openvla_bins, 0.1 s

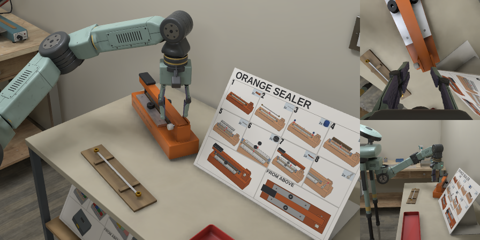R -16 -28 1241, -3 84 54, 100 1 5, 50. Base. Camera 1630, 3 -84 -53

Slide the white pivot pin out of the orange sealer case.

127 129 128 128 140 135 66 128 128 128
